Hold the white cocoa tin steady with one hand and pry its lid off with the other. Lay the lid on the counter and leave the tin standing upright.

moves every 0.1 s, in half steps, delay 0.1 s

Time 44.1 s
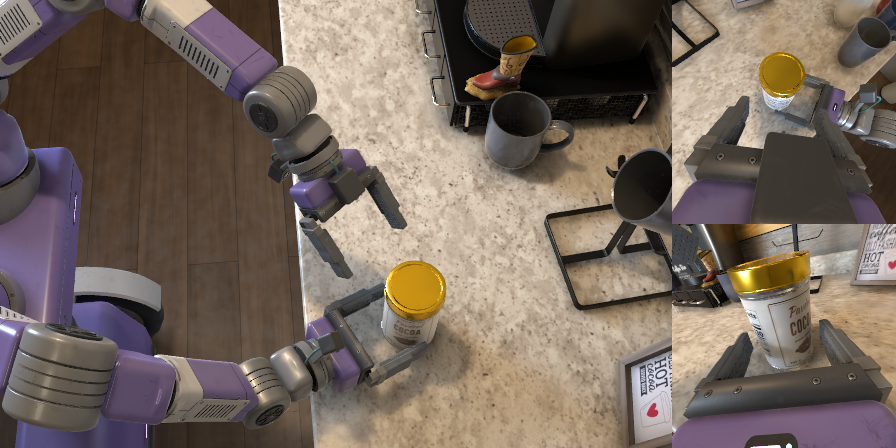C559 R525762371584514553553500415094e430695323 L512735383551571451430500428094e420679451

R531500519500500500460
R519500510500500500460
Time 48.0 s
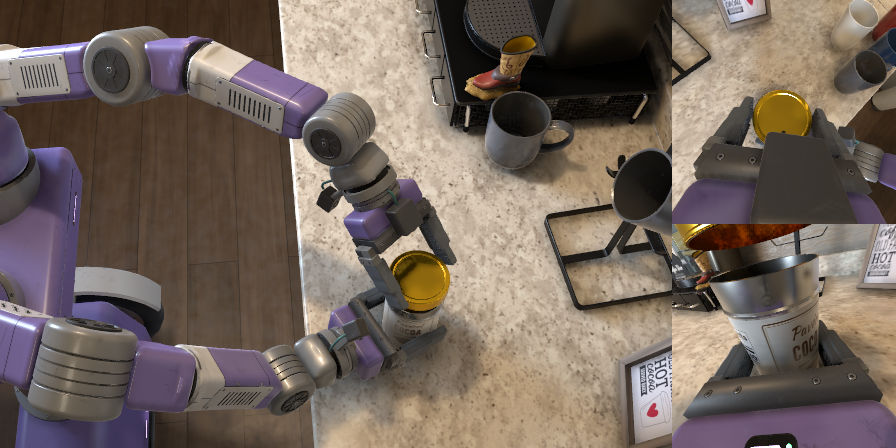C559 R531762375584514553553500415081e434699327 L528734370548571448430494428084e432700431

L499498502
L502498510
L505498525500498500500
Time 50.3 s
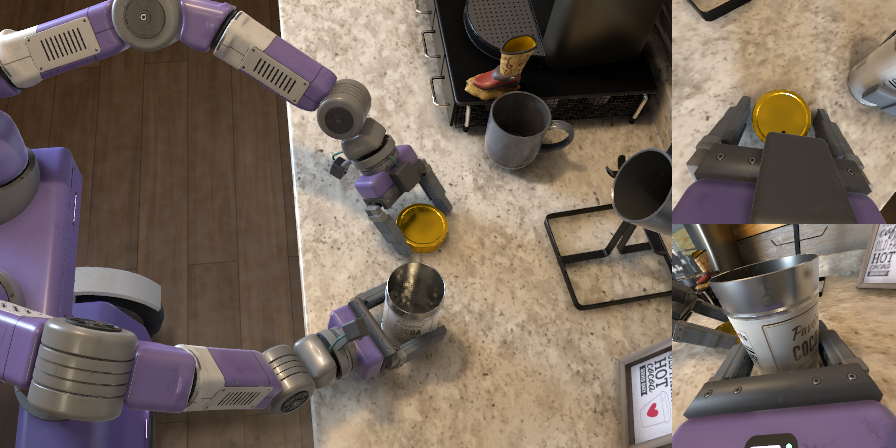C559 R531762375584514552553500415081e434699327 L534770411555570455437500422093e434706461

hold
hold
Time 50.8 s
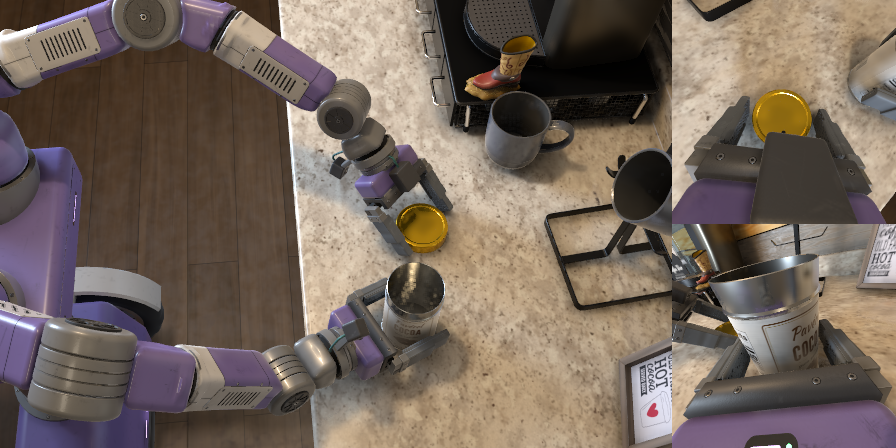C559 R531762375584514553553500415094e434699327 L534770411555570455437500422093e434706461

R451490469 L481444515
R429484458 L472426523
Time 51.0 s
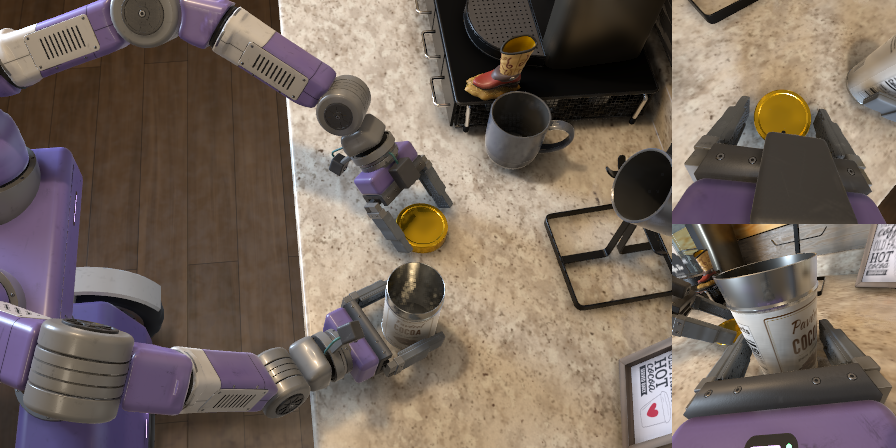C559 R528762374584514552553500415094e433697325 L533768412555571455437500422094e433704462

R416476449 L462414532
R414470449 L456416536
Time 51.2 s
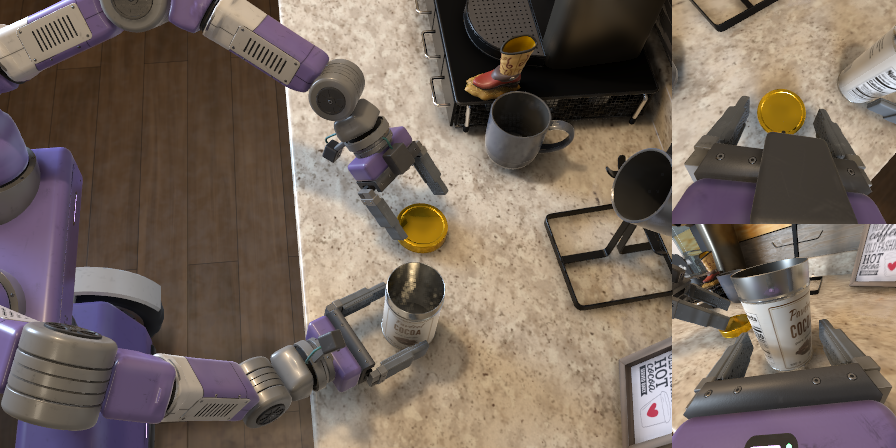C559 R521760369584514552553500415094e429693322 L530760414555570455437500422094e430698464

R433474460 L463434530
R457482475 L476458519
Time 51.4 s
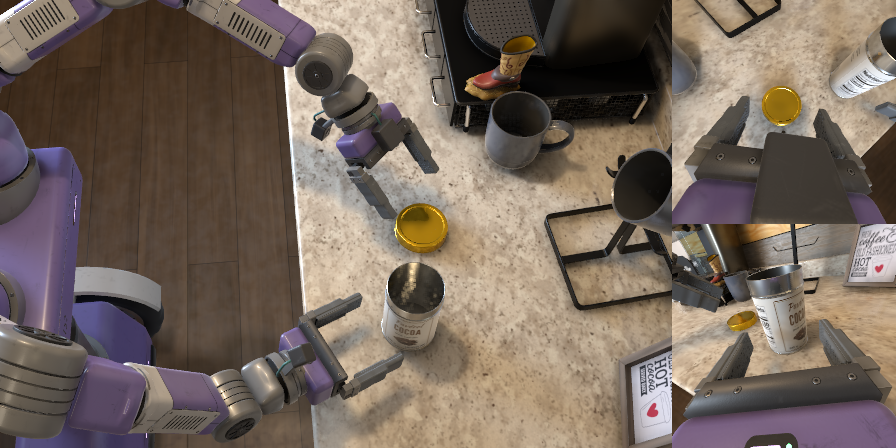C559 R512757363584514552553500415094e422687319 L526751418555570456437500422094e425690468

R482492488 L489484508
L496496503
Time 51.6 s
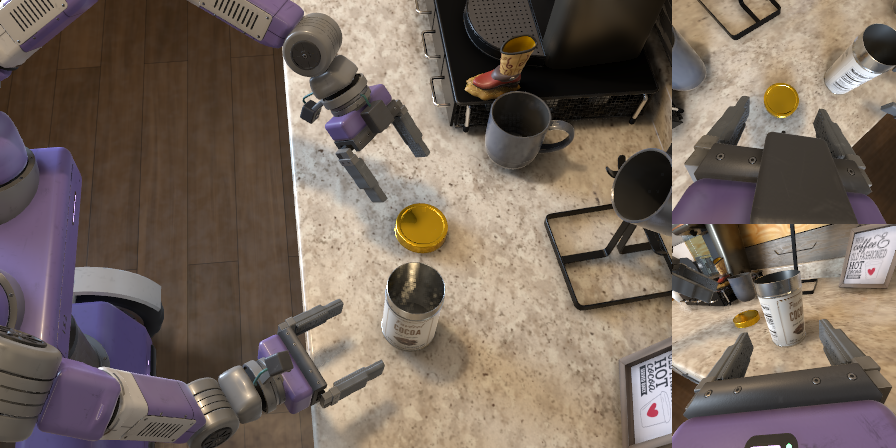C559 R507755360584514552553500415094e419684318 L523746420555570455437500422094e422687470

hold
hold
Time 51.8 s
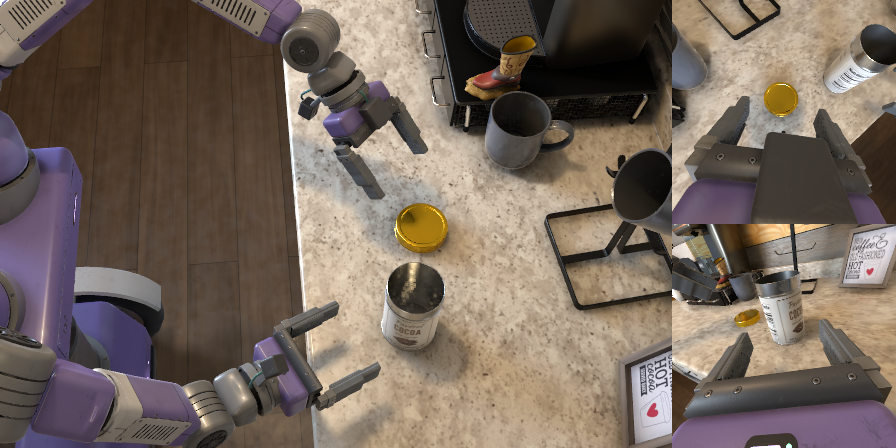C559 R506755360584514552553500415094e418684317 L522745420555571455437500422094e421686470

hold
hold
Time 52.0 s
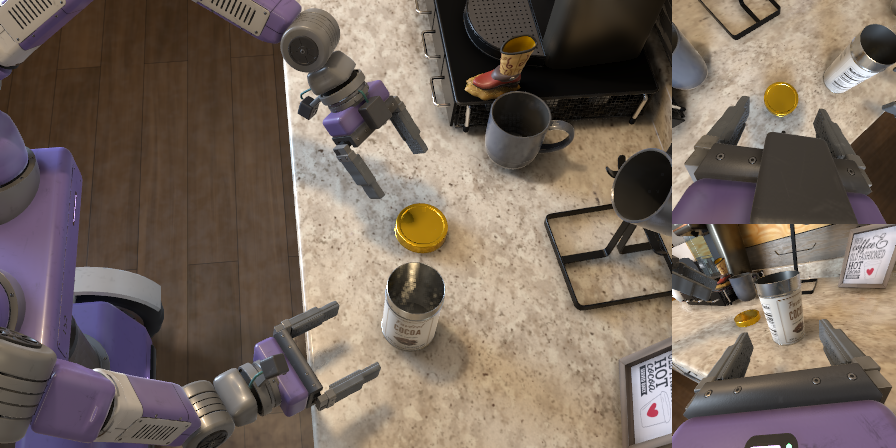C559 R506755360584514552553500415094e418684317 L522745421555571455437500422094e421686470

hold
hold
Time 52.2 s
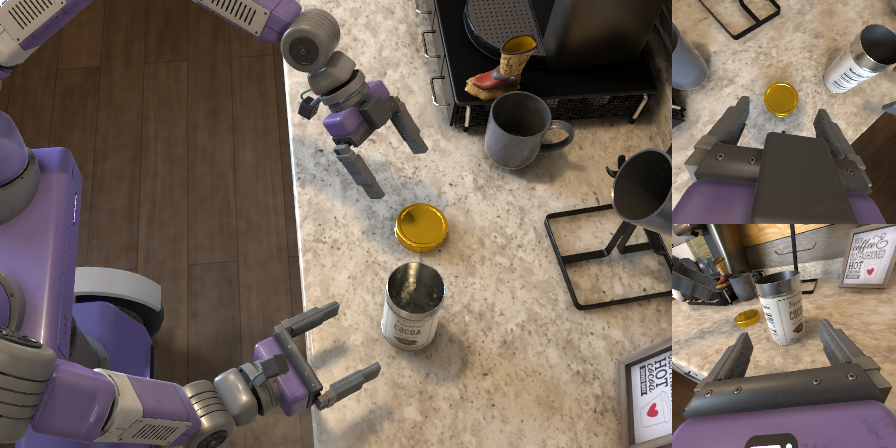C559 R507755360584514553553500415094e418684317 L522745421555571455437500422094e421686470

hold
hold
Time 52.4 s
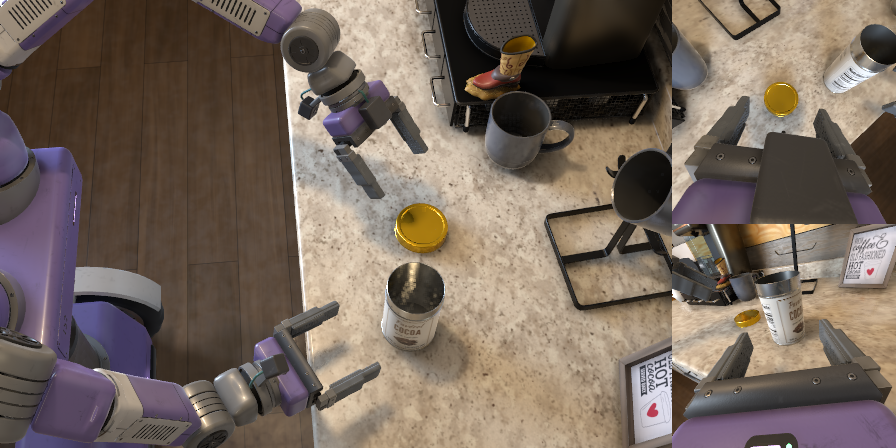C559 R507755360584514553553500415094e418684317 L522745421555571455437500422094e421686470

hold
hold
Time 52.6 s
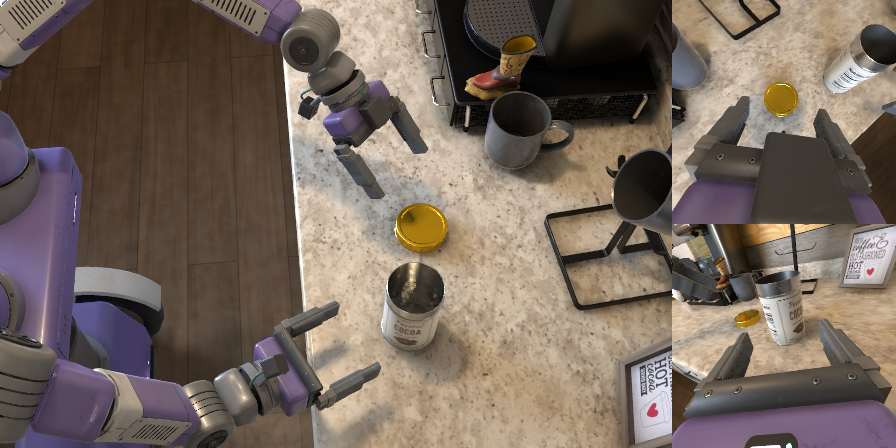C559 R507755360584514553553500415094e418684317 L522745421555571455437500422094e421686470

done
